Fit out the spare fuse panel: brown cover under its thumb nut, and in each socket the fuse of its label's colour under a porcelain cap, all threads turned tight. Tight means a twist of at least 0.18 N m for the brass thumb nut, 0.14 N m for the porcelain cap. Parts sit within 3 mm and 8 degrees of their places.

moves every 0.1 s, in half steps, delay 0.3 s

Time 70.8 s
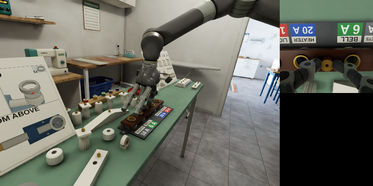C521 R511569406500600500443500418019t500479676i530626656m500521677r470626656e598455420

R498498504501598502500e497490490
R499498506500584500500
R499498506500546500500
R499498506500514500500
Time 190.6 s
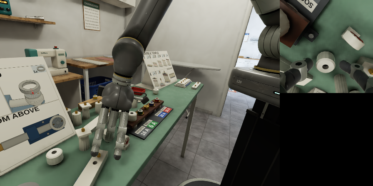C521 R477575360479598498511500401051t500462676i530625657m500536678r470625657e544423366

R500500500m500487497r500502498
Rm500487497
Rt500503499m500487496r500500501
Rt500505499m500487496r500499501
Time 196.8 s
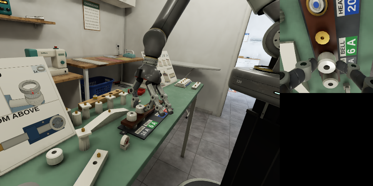C521 R504565395486598484573500432034t500471676i530626656m500529677r470626656e567414410

R503500498500586500500
R503500498500576500500
R502500499502570499500
R500498497502570499500
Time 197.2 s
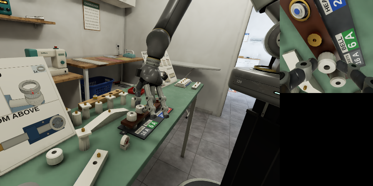C521 R504565395482598489551500414034t500472676i530626656m500529677r470626656e566412404

R500498497501570502500
R500500497503568500500e487498429
R499498498502570499500
R499498498502576499500
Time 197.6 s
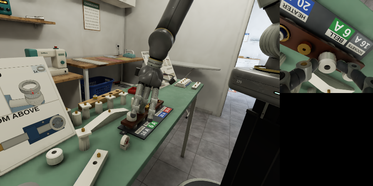C521 R505565394479598501490499401034t500472676i530626656m500529677r470626656e563409388

R498500497503576500500t500496500
R498500497503578500500t500493500
R497498500502582499500t500490501
R500500503502590499500t500492501e482524431
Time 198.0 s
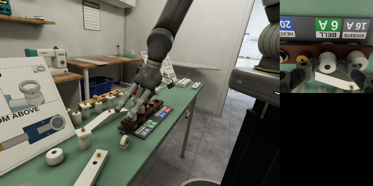C521 R505565394483598512440500420034t500472676i530626656m500530677r470626656e560410373

R500500503500600500500t500499500
R502500503500604500500t500504500e477538434
R502500503499606498500t500506500
R503500500499606498500t500505500
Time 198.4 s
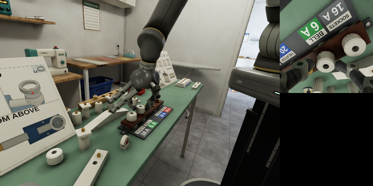C521 R503565393494598520403499474041t500463676i530626656m500527677r470626656e556414356

R502502503499606498500
R502502503499606498500t500505499
R504502502499606498500t500507498
R504502502499606498500t500509497e471542485
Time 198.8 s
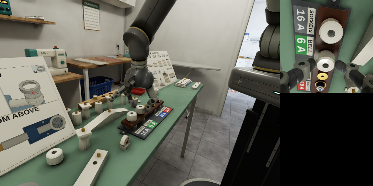C521 R503565394510598518415499552036t500467677i530626656m500526677r470626656e550422344

R502502503499606498500t500510497
R502502503499606498500t500511497
R504502505500606500500
R504500505500604500500
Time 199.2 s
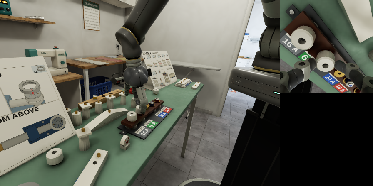C521 R503565394520598505479500598035t500468676i530626656m500526677r470626656e544432339

R504500505498604501500
R504502505498606501500
R505500504500606500500e492524483
R505500504500604500500
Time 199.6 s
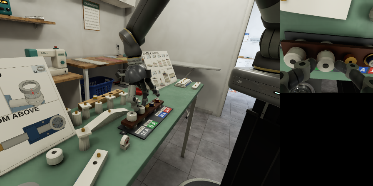C521 R503565395517598489557500582035t500469676i530626656m500527677r470626656e539438339

R505500504500604500500
R505500504500606500500
R505502504500606500500
R507500502500604500500e511542443
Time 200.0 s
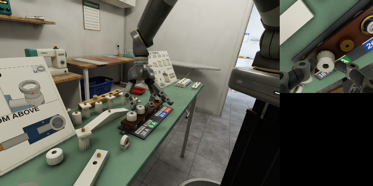C521 R504565395503598480599500515035t500469676i530626656m500527677r470626656e537443335

R507500502500602500500
R506500501500588500500
R505500504503548500500
hold
